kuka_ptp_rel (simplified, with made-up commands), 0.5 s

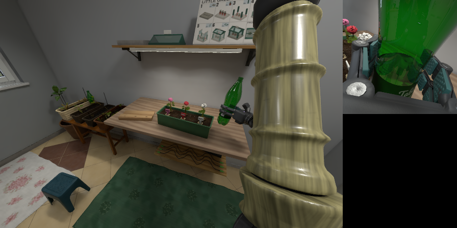R joints 150 21 -59 128 -54 87 -145, 549 -681 218, 99 -8 -7, -9 -98 -18, 70. Torso joints 528. Base. Head -28 31. Camera 130 -42 579, 76 -40 -52, -47 -88 0

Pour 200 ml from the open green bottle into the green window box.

PTP_REL {A1 2.42, A2 -6.30, A3 4.57, A4 4.62, A5 -6.01, A6 2.03, A7 16.69}
GRIP(64.6)
